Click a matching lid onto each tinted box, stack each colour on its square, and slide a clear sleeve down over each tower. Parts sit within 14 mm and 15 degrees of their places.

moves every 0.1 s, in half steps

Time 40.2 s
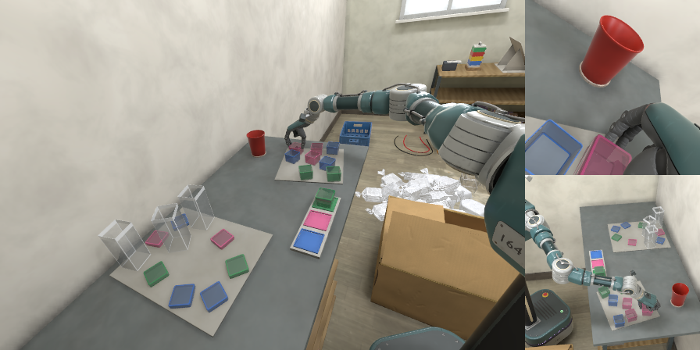C534 R519633499499600496420501560049t514513624i524577625m506577624r490543556l478542551e601572434

hold
hold
R503502498
R503476498
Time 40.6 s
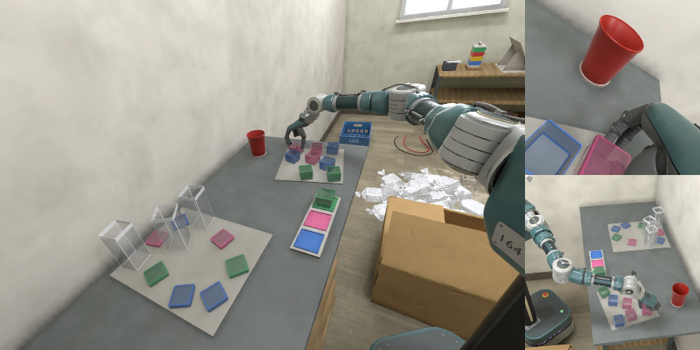C534 R519633500500600495420503560049t515513624i524577625m506577625r490543556l478542551e600572434

R502452496
R503432490
R503434473500492500500
R501444453500482500500
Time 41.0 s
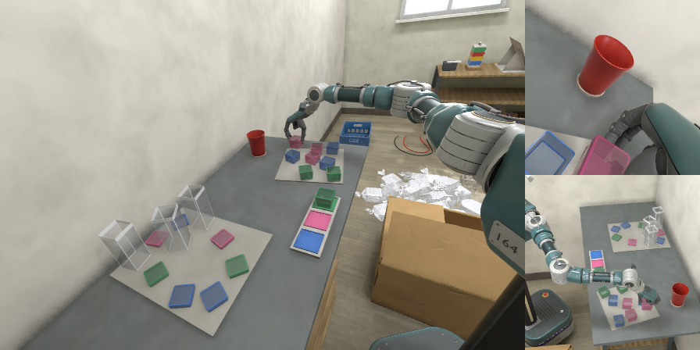C534 R520621497500600495418503557049t515513624i524577625m506577625r490543556l478542551e603571433

R497456421500466500500e536510492
R497464389500452500500e542516490
R498472369500444500500e541522488
R497476362500440500500
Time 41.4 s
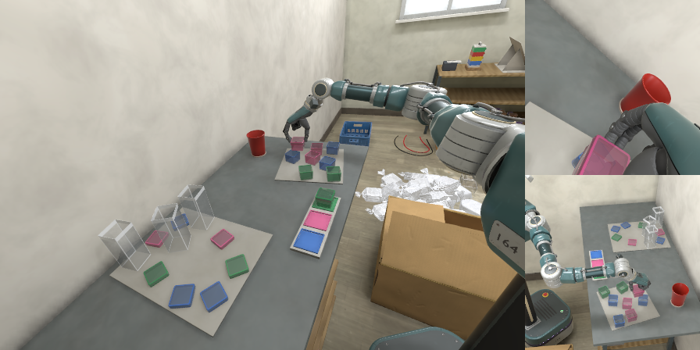C534 R519615475502600496404503527049t515513624i524577625m506577625r490543556l478542551e613573431

R496484360497440500500
R496488360497440500500
R495494359497438500500
R495496359497438500500e505514497
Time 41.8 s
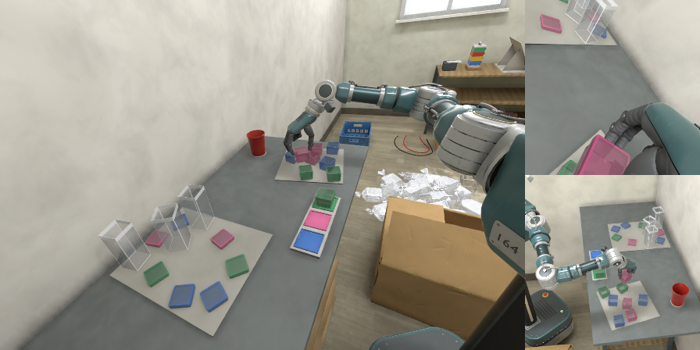C534 R519612447504600496401503485049t515513624i524577625m506577625r490543556l478542551e618575429

R495500359497438500500e493516500
R495502359497440500500
R497508357499440498500
R498512359499440498500
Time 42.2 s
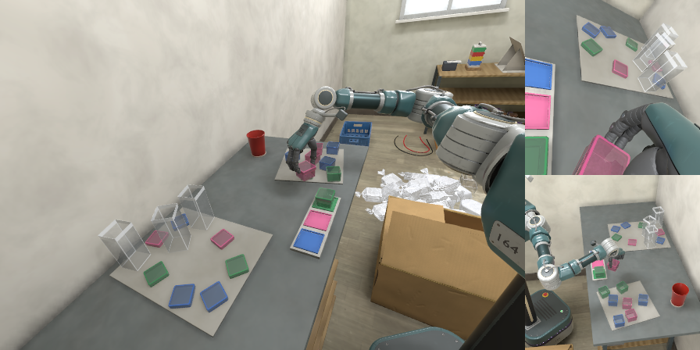C534 R519613418506600498416504446049t515513624i524577625m506577625r490543556l478542551e617576430

R496518360498440501500e464498511
R496526363497440500500e453498514
R496538370497444500500e442490515
R496550385497450500500e439482514
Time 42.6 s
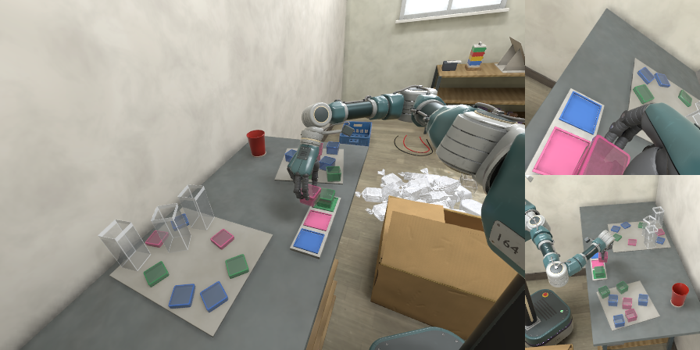C534 R519619392507600500444504417049t515513624i524577625m506577625r490543556l478542551e608574432

R498554418498466501500e453486509
R499548454498482501500e472490505
R502532482500492500500e490498503
hold
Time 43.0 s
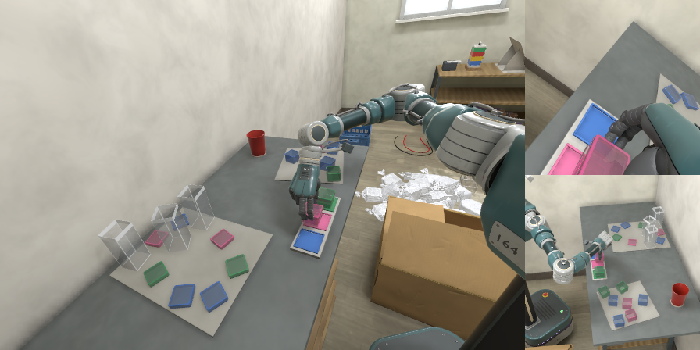C534 R519628384507600500456503410049t515513624i524577625m506577625r490543556l478542551e601572434

hold
hold
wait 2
R498500501
R497500502
